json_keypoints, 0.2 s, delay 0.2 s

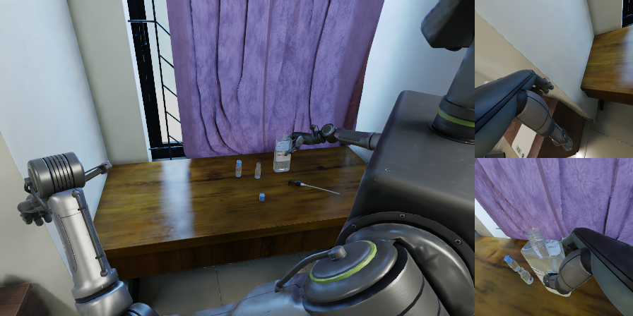R 563 -726 906, 47 53 -70, 75 -67 -1, 40, tips 19 27 148, 25 85 149, 4 84 149, -15 81 145, -33 82 130. L 729 264 1112, 0 0 -100, -100 0 0, 114, tips 18 13 147, 25 -124 148, 5 -124 149, -15 -125 145, -33 -123 122. Camera 132 445 1638, 44 -71 -54, -84 -54 4
{"right": {"points": [506.9, -790.5, 990.4, 541.0, -706.4, 906.4, 585.9, -746.3, 906.1], "thumb": [18.8, 26.6, 147.6], "index": [24.7, 84.8, 149.0], "middle": [4.5, 84.1, 148.6], "ring": [-15.1, 80.7, 144.7], "little": [-33.1, 81.5, 130.1]}, "left": {"points": [729.4, 264.2, 1231.7, 662.0, 264.5, 1111.9, 796.2, 264.5, 1111.5], "thumb": [17.9, 12.6, 147.0], "index": [25.1, -124.1, 148.4], "middle": [4.8, -124.5, 149.1], "ring": [-14.9, -125.3, 144.6], "little": [-33.4, -122.9, 122.4]}}

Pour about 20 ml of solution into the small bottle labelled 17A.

{"right": {"points": [528.9, -766.5, 1043.8, 549.6, -706.7, 939.4, 583.8, -736.2, 939.0], "thumb": [18.8, 57.6, 137.6], "index": [24.4, 65.1, 144.0], "middle": [4.9, 74.9, 145.5], "ring": [-14.1, 74.7, 142.7], "little": [-33.0, 81.4, 130.1]}, "left": {"points": [728.9, 264.9, 1231.7, 661.7, 265.0, 1111.8, 795.9, 265.1, 1111.6]}}
